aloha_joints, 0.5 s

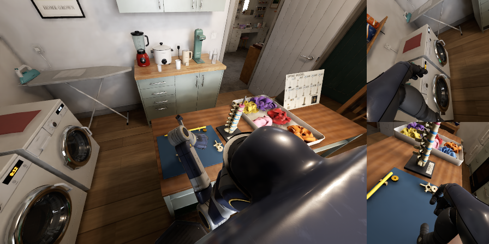R joints -28 7 36 115 -48 -109 92, 356 -369 968, 26 -13 -96, -42 -91 1, 27, tips 16 17 107, 16 76 108, 6 43 74, -10 40 66, -22 39 59. L joints 66 91 -49 92 77 -97 21, 494 348 1273, 0 0 -100, -100 0 0, 96, tips 15 12 123, 21 -106 124, 4 -106 125, -13 -107 122, -28 -104 102. Torso joints 671. Base. Head -40 45. Camera 94 -52 1536, 54 -46 -70, -64 -76 0
[1.146, 1.593, -0.854, 1.614, 1.343, -1.697, 0.375, 1.00, 0.015, 0.012, 0.123, 0.021, -0.106, 0.124, 0.004, -0.106, 0.125, -0.013, -0.107, 0.122, -0.028, -0.104, 0.102, -0.496, 0.114, 0.625, 2.007, -0.834, -1.904, 1.613, 0.29, 0.016, 0.017, 0.107, 0.016, 0.076, 0.108, 0.006, 0.043, 0.074, -0.010, 0.040, 0.066, -0.022, 0.039, 0.059, 0.671, 0.000, 0.000, 0.000, -0.700, 0.779]

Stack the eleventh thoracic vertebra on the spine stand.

[1.146, 1.592, -0.854, 1.614, 1.343, -1.697, 0.375, 1.00, 0.015, 0.012, 0.123, 0.021, -0.106, 0.124, 0.004, -0.106, 0.125, -0.013, -0.107, 0.122, -0.028, -0.104, 0.102, -0.669, 0.087, 0.483, 1.803, -0.787, -1.951, 2.006, 0.29, 0.016, 0.017, 0.106, 0.016, 0.077, 0.108, 0.006, 0.043, 0.074, -0.010, 0.041, 0.065, -0.021, 0.038, 0.059, 0.671, 0.000, 0.000, 0.000, -0.699, 0.779]
